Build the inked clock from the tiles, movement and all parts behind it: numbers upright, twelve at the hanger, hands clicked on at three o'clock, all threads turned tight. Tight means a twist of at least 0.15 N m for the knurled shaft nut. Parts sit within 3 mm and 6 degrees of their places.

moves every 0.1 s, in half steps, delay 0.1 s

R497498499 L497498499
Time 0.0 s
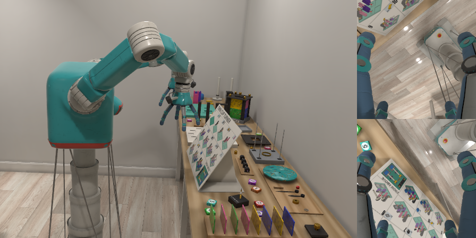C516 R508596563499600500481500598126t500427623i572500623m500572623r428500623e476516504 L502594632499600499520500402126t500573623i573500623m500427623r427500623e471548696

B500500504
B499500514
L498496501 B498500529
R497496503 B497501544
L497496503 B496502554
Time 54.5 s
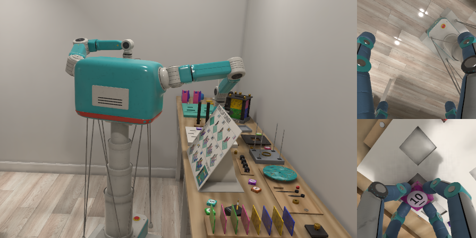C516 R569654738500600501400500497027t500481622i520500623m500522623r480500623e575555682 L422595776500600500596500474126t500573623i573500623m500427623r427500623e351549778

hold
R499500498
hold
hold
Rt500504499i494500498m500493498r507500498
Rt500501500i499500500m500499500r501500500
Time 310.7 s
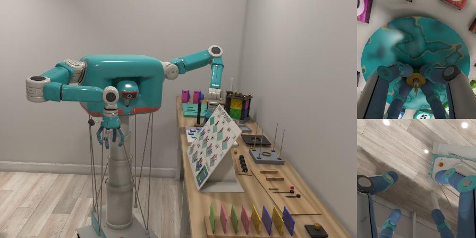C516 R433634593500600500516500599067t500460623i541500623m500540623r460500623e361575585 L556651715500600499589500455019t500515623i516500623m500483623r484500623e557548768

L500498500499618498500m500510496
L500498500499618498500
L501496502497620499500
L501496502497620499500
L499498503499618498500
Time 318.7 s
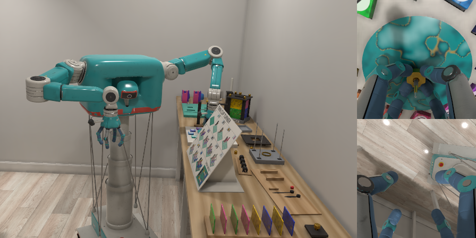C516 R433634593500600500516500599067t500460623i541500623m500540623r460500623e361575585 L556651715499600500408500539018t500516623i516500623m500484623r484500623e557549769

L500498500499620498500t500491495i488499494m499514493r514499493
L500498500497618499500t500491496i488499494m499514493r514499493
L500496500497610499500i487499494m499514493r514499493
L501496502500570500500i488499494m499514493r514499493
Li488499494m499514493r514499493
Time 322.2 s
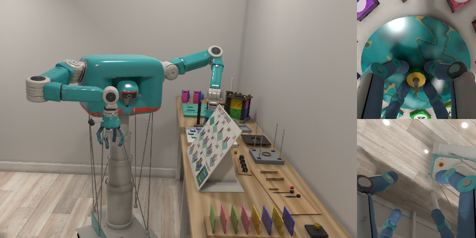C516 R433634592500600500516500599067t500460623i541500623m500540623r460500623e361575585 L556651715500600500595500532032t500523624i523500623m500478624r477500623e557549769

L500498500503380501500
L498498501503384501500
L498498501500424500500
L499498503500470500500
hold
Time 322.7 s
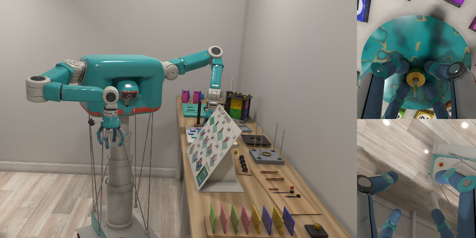C516 R433634593500600500516500599067t500460623i541500623m500540623r460500623e361575585 L556651715500600500534500594032t500523624i523500623m500478624r477500623e557549769

hold
L500498500t500495500i496500500m500504500r503500500
Lt500494500i495500500m500506500r505500500
Lt500494500i494500500r505500500
L500498500t500494500i494500500m500506500r505500500
Lt500494500i494500500m500501499r505500500
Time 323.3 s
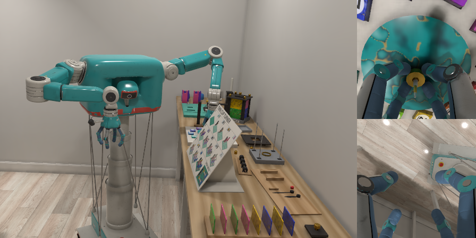C516 R433634592500600500516500599067t500460623i541500623m500540623r460500623e361575585 L556651715500600500534500594023t500517624i518500624m500481624r481500623e557549769

Lt500499499i499500499r505500500
Lt500496498i495500498m500506498r503500499
Lt500493496i490500495m500512495r508500496
Lr507500496
Lm500510496
Li491500496
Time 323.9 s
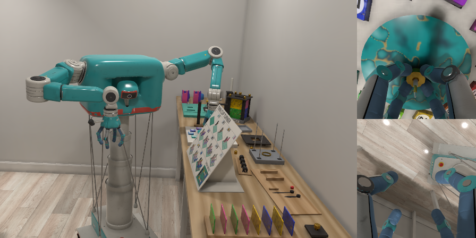C516 R433634593500600500516500599067t500460623i541500623m500540623r460500623e361575585 L556651715500600500534500594020t500516624i517500624m500483624r484500623e557549769

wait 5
L500498500500506500500
L500498500500544500500
L500498500497588499500
L500498500497612499500
L501496502499618498500i490500496r507500497
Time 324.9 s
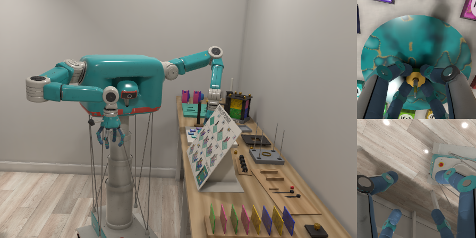C516 R433634593500600500516500599067t500460623i541500623m500540623r460500623e361575585 L556651715500600500562500578019t500516624i517500623m500483624r484500623e557549769

L501496502499618498500m501510496
L501498502499620498500m501510496r508500496
L500498500497620499500m501510496
L501498502497618499500
L501496502499618498500
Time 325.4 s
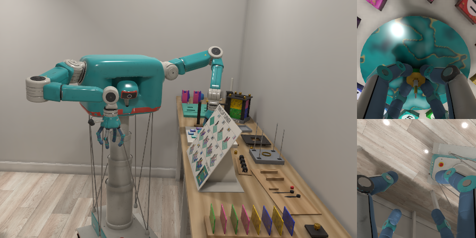C516 R433634593500600500516500599067t500460623i541500623m500540623r460500623e361575585 L556651715499600500595500469019t500515623i516500623m500483624r484500623e557549769

L501498502499618498500
L500498500497620499500t500492496i490500495m501512495r510500495
L501498502497618499500t500493497i491500496m501511496r509500496
L501498502499618498500t500492496i490500495m501511495r510500495
L501498502499618498500i489500495m501512495r511500495
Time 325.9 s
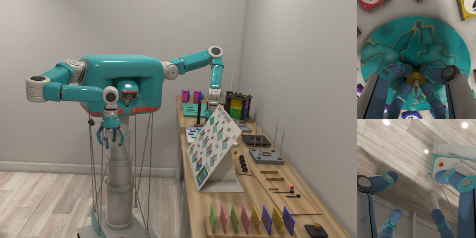C516 R433634593500600500516500599067t500460623i541500623m500540623r460500623e361575585 L556651715500600500517500401019t500516624i516500623m500483624r483500623e557550769

L501498502497618499500
L501498502497620499500
L500498500497620499500m500511495
L500498500499620498500
L503498501499618498500
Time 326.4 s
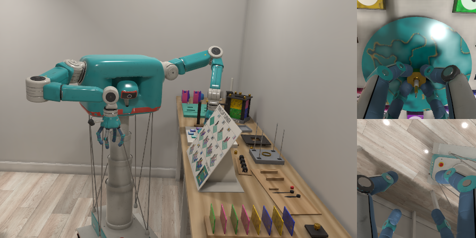C516 R433634592500600500516500599067t500460623i541500623m500540623r460500623e361575585 L556651715500600500427500432019t500516623i516500623m500484623r484500623e557549769

L501498502497618499500
L501498502497620499500
L501498502499620498500
L503498501499620498500
L503498501499622498500
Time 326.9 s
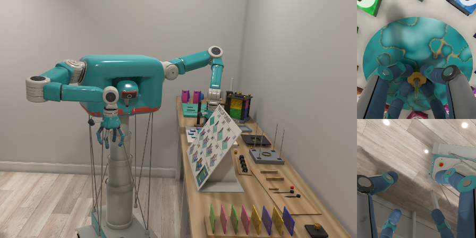C516 R433634592500600500516500599067t500460623i541500623m500540623r460500623e361575585 L556651715500600500406500533019t500516624i516500623m500484623r483500623e557549769

L503498501499620498500
L501498502499614498500i490500495m500509496
L501498502497576499500
hold
L500498500500506500500i488501495m500509496r509501496
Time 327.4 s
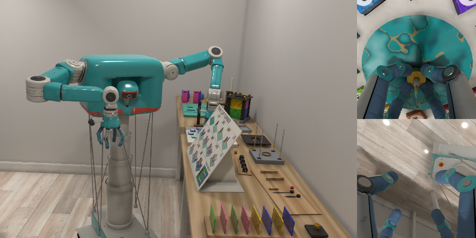C516 R433634593500600500516500599067t500460623i541500623m500540623r460500623e361575585 L556651715500600500476500597019t500517624i517500624m500484623r484500623e557549769

hold
L500498500500502500500
hold
Lt500492497i490501496m500508497r508501497
Lt500497499i496500499m500503499r503500499
Lt500501500i501500500m500499500r499500500
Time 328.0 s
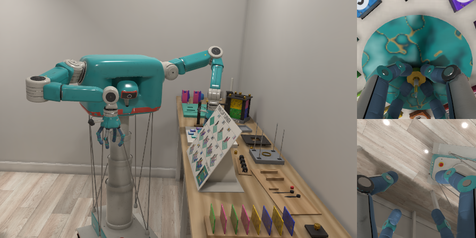C516 R433634593500600500516500599067t500460623i541500623m500540623r460500623e361575585 L556651715500600500477500597020t500517624i517500624m500484624r484500623e557549769

Lt500502500i502500500m500498500r498500500
Lt500503500i503500500m500497500r497500500
L501498502t500504500i504500500m500496500r496500500
Lt500505499i505500499m500495500r495500500
Li503500499
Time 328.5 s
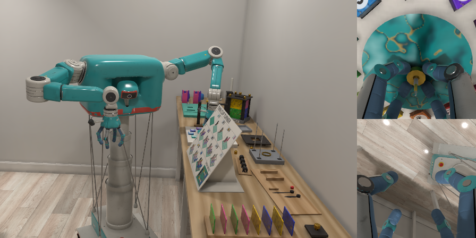C516 R433634593500600500516500599067t500460623i541500623m500540623r460500623e361575585 L557651715500600500478500597029t500522624i521500624m500480624r480500623e557549769

Lt500501499
hold
L498498501500496500500
L500498500500464500500
L500498500500426500500
L500496500501408502500
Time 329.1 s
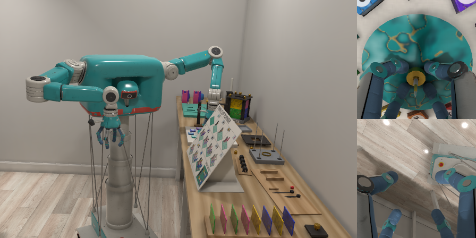C516 R433634593500600500516500599067t500460623i541500623m500540623r460500623e361575585 L556651715500600500467500595032t500523623i523500623m500477624r477500623e557549769

L498496501501408502500
L499498503500438500500
hold
hold
hold
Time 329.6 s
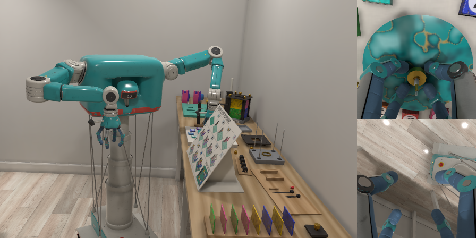C516 R433634593500600500516500599067t500460623i541500623m500540623r460500623e361575585 L556651715500600499419500558032t500523623i523500623m500477624r477500623e557549769

Lt500495500i495500500m500506499r505500500
L499498503
Lt500495500i495500500m500506500r505500500
L498496501t500495500i495500500m500505500r505500500
L498496501t500500499i499500500m500505500r505500500
Lt500501500m500500499r505500500
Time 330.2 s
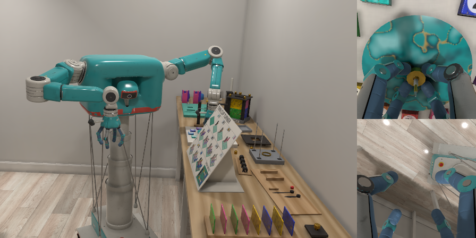C516 R433634593500600500516500599067t500460623i541500623m500540623r460500623e361575585 L556651715500600499419500559022t500518623i519500624m500482624r482500623e557549769

Lt500493497i490500496m500509496r508500496
Lt500482491i476500486m500523486r522500486
Lt500478488i469500480m500530480r528500480
L498498501500502500500t500479487i469500479m500530479r529500479
L498498501500516500500t500477485i467500476m500533476r531500477
L498496501500530500500t500475483i464500472m500535472r533500474
L498496501500536500500t500474482i462500470m500536470r534500472
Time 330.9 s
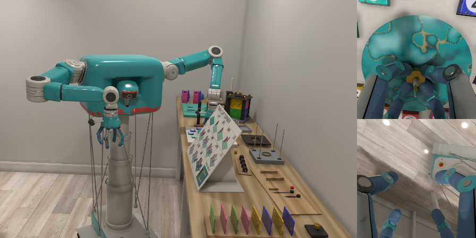C516 R433634593500600500516500599067t500460623i541500623m500540623r460500623e361575585 L556652715500600500423500564017t500516622i518500623m500485622r486500622e557549769

L498498501500538500500i462500470m500535472r533500473
L496498501500540500500t500472481m500532474r530500476
L494498502500538500500
L494500502500524500500m500531476r529500478
L495500504500510500500
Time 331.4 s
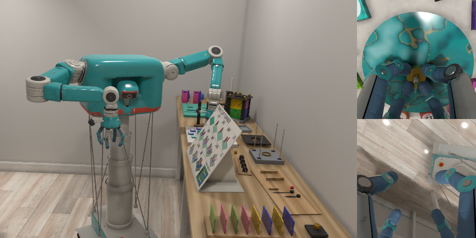C516 R433634592500600500516500599067t500460623i541500623m500540623r460500623e361575585 L557651715500600500446500584016t500518623i519500623m500488621r489500621e557549769

hold
hold
Lt500484492i477500488m501517490r516500491
Lt500501500i499500500m500501500r501500500
Lt500502500i501500500m500499500r499500500
Lt500503500i502500500m500498500r498500500
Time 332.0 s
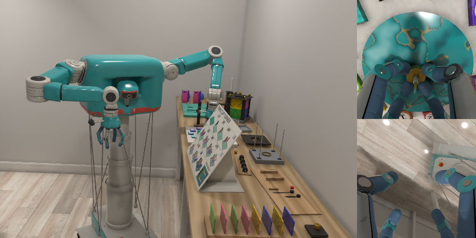C516 R433634592500600500516500599067t500460623i541500623m500540623r460500623e361575585 L557651715500600500449500586020t500519623i521500624m500486622r487500622e557549769

Lt500503499i503500499m500498499r497500499
Lt500505500i505500499m500493499r492500500
Lt500504500i504500500m500491500r490500501
Li502500500m500490500r490500501
Lm500495501r495500501
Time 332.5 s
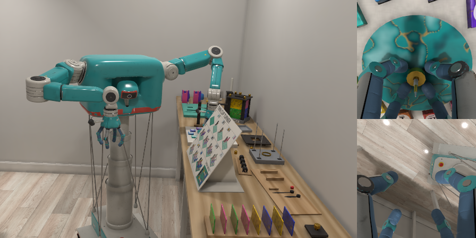C516 R433634593500600500516500599067t500460623i541500623m500540623r460500623e361575585 L556651715500600500449500586034t500524623i525500623m500477622r477500622e557549769

hold
hold
hold
L500484500
L500470500
L500462500
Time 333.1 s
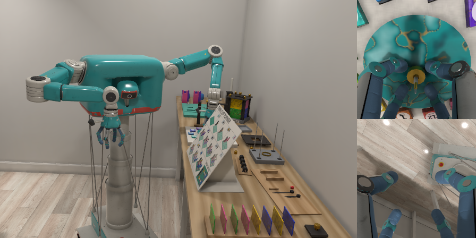C516 R433634593500600500516500599067t500460623i541500623m500540623r460500623e361575585 L556650715500600500449500586036t500525623i525500623m500475623r475500623e556548768

L499460503
L499474503
hold
L500498500
hold
